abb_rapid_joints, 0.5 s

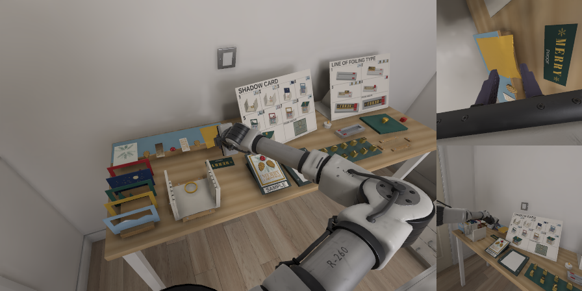R joints 86 94 -101 108 -120 39 132, 802 -265 101, 72 -4 -69, -69 4 -73, 36. Torso joints 649. Camera 247 -31 627, 69 -28 -67, -37 -93 0
MoveAbsJ [85.8,93.6,-100.9,108.4,-119.8,38.9,132.3], vmax, fine, tool0;
g_MoveTo 36.0;
Set_torso [649.1];

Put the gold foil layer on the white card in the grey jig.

MoveAbsJ [79.9,91.1,-103.1,100.5,-120.7,36.7,131.2], vmax, fine, tool0;
Set_torso [648.3];
